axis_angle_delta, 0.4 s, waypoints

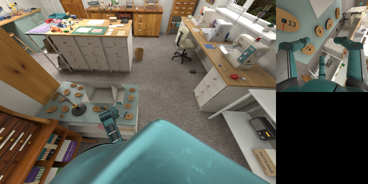R 383 -254 884, 4 -75 -66, -49 -59 64, 75, tips 0 -46 152, 40 23 152, -39 23 153. Base. Head -54 53. Camera 73 -60 1581, 35 -49 -80, -81 -58 0

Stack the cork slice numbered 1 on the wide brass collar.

position: -3.3 -0.9 -2.1; rotation: 0.46 -0.29 -0.84 29.4; gripper: 7.4; thumb: 0.0 0.0 0.1; index: 0.0 0.0 0.0; middle: 0.0 0.1 0.0
base: -0.1 0.0 0.0
head: 0.5 0.1
